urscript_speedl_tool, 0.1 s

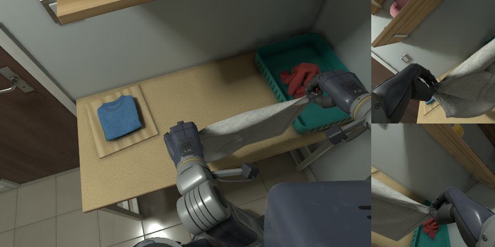R 277 508 328, -10 92 38, -23 -39 89, 0, tips 14 47 121, 17 58 126, 4 56 124, -12 51 122, -28 54 109. L -39 537 234, -10 92 39, 24 40 -88, 0, tips 18 -47 121, 22 -62 126, 5 -59 125, -12 -54 121, -28 -56 110. Base. Camera 1687, -8 88 46, 100 9 0

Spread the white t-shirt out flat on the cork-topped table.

speedl(in_tool([0.000, 0.044, -0.105, 0.00, 0.00, 0.00]), a=5) # right
rq_move(255) # right
set_thumb([0.000, 0.000, 0.000]) # right
set_index([0.000, 0.000, 0.000]) # right
set_middle([0.000, 0.000, 0.000]) # right
set_ring([0.000, 0.000, 0.000]) # right
set_little([0.000, 0.000, 0.000]) # right
speedl(in_tool([0.000, -0.045, -0.104, 0.00, 0.00, 0.00]), a=5) # left
rq_move(255) # left
set_thumb([0.000, 0.000, 0.000]) # left
set_index([0.000, 0.000, 0.000]) # left
set_middle([0.000, 0.000, 0.000]) # left
set_ring([0.000, 0.000, 0.000]) # left
set_little([0.000, 0.000, 0.000]) # left
set_base([0.000, 0.000, 0.00])
